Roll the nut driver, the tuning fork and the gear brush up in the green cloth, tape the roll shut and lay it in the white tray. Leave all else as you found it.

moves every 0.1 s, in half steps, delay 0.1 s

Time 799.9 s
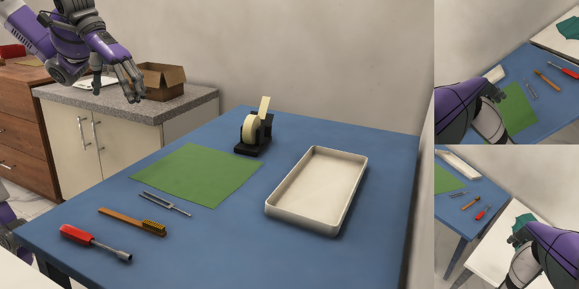C525 R368558366500600500586500449096t515488623i521606624m504606625r487607622e294561380 L440552433500600500414500551096t515512623i521394624m504394625r487393622e388549496

hold
B501501500
B504505500
B508509499
B513514498
B517518498
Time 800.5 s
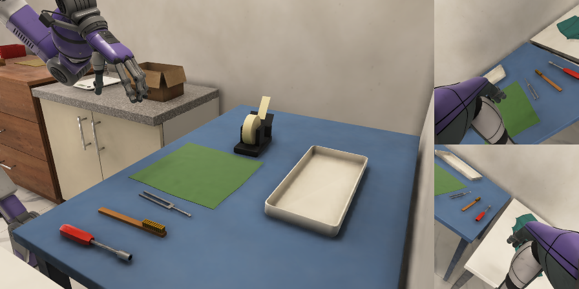C525 R370558366500600500586500449096t515488623i521606624m504606625r487607622e296561381 L442552433500600500414500551096t515512623i521394624m504394625r487393622e390549497

B521523498
B524526498
B527529498
B529532497
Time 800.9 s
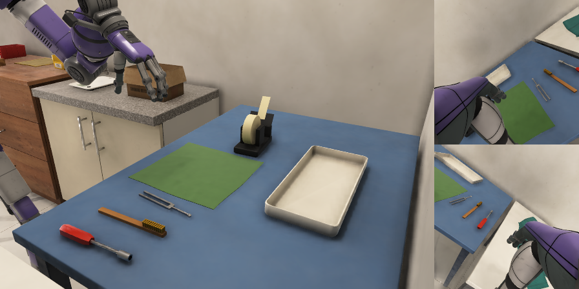C525 R382558370500600500586500449096t515488623i521606624m504606625r487607622e308561385 L454552436500600500414500551096t515512623i521394624m504394625r487393622e403549500

B531534497
B532535497
B534537497
B535538496
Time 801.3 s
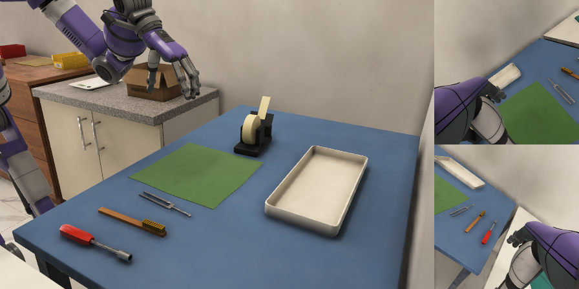C525 R400558375500600500585500448096t515488623i521606624m504606625r487607622e326561390 L473552441500600500415500552096t515512623i521394624m504394625r487393622e422549505

B535539497
B534538497
B532535497
B531534497
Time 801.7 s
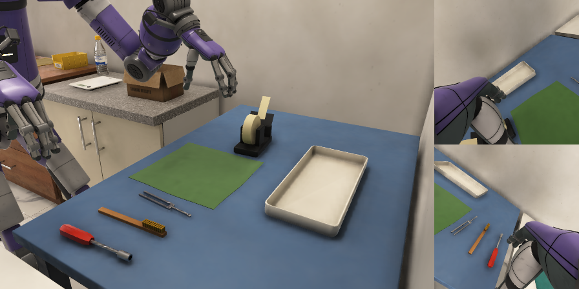C525 R421558381500600500585500447096t515488623i521606624m504606625r487607622e347561397 L495552446500600500415500553096t515512623i521394624m504394625r487393622e444549510

B530532497
B527529497
B524526497
B520522498
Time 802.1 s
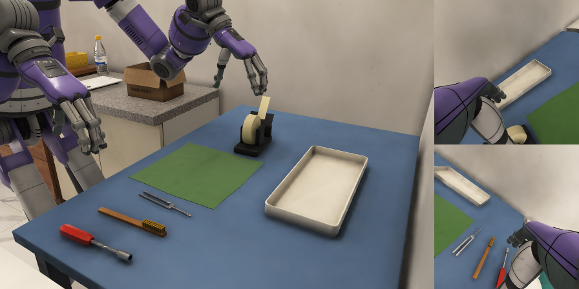C525 R439558385500600500584500446096t515488623i521606624m504606625r487607622e365561402 L513552449500600500416500554096t515512623i521394624m504394625r487393622e462549514

B517519499
B513515499
B509510499
B504505499
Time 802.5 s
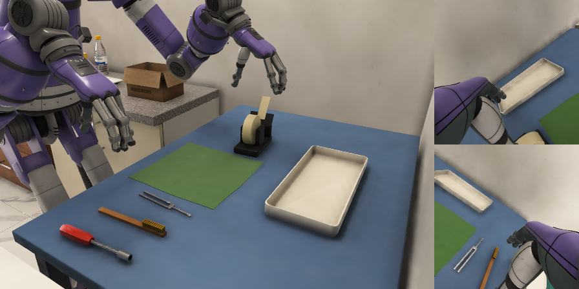C525 R449558388500600500584500446096t515488623i521606624m504606625r487607622e375561405 L523552452500600500416500554096t515512623i521394624m504394625r487393622e474549517

hold
hold
hold
hold
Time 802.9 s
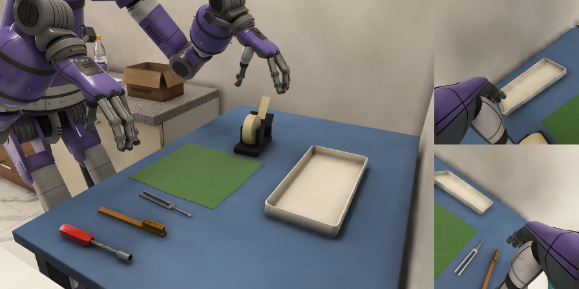C525 R450558388500600500584500446096t515488623i521606624m504606625r487607622e376561405 L524552452500600500416500554096t515512623i521394624m504394625r487393622e475549517

hold
Li499500500m500507500r500502500
Li497500500m500533494r500520501
Li495500500m501556473r501552487
